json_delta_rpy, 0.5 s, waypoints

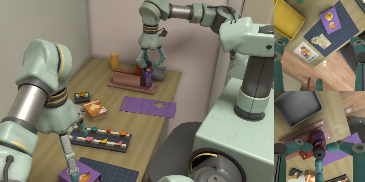R 480 -375 117, 0 1 -100, -73 68 1, 32, tips 0 -25 133, 21 12 133, -21 12 133. L 372 258 222, 0 0 -100, 0 -100 0, 142, tips 0 82 147, 71 -41 147, -71 -41 147. Base. Camera -25 615 744, 41 -72 -56, -86 -50 2

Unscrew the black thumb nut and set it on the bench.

{"right": {"position": {"x": 0.6, "y": 0.2, "z": 0.3}, "rotation": {"roll": -0.1, "pitch": 0.1, "yaw": -68.9}, "thumb": {"thumb_x": 0.0, "thumb_y": 0.1, "thumb_z": 0.0}, "index": {"index_x": -0.2, "index_y": 0.1, "index_z": -0.1}, "middle": {"middle_x": -0.2, "middle_y": 0.2, "middle_z": 0.1}}, "left": {"position": {"x": -0.1, "y": 0.0, "z": 0.0}, "rotation": {"roll": 0.0, "pitch": -0.1, "yaw": 0.0}}, "base": {"forward": -0.1, "left": -0.1, "turn_left": 0.0}}
